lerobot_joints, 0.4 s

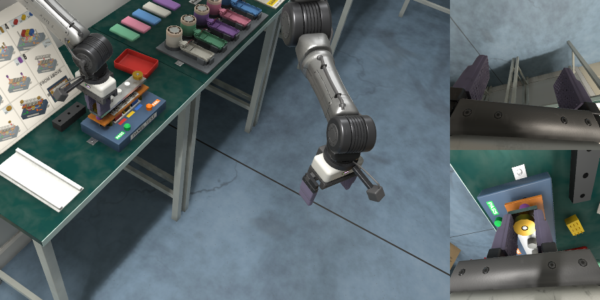R joints -49 27 -26 108 -5 -54 104, -11 -233 110, 0 0 -100, -90 -44 0, 27. L joints 21 -2 -19 71 5 -92 19, 512 105 212, 0 0 -100, 0 -100 0, 94. Torso joints 687. Base. Camera 906 -474 1022, -53 39 -75, 48 87 12
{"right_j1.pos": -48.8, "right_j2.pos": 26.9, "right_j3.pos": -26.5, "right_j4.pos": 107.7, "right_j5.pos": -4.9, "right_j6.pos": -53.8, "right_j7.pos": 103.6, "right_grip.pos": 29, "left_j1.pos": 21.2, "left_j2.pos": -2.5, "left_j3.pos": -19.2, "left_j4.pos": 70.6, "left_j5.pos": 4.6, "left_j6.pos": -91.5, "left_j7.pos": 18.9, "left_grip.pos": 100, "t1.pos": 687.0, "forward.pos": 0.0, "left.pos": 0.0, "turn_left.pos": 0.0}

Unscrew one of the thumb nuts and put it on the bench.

{"right_j1.pos": -37.4, "right_j2.pos": 39.7, "right_j3.pos": -46.5, "right_j4.pos": 107.7, "right_j5.pos": -6.4, "right_j6.pos": -55.7, "right_j7.pos": 70.9, "right_grip.pos": 17, "left_j1.pos": 21.3, "left_j2.pos": -2.4, "left_j3.pos": -19.1, "left_j4.pos": 70.6, "left_j5.pos": 4.7, "left_j6.pos": -91.6, "left_j7.pos": 18.8, "left_grip.pos": 100, "t1.pos": 687.2, "forward.pos": 0.0, "left.pos": 0.0, "turn_left.pos": 0.0}
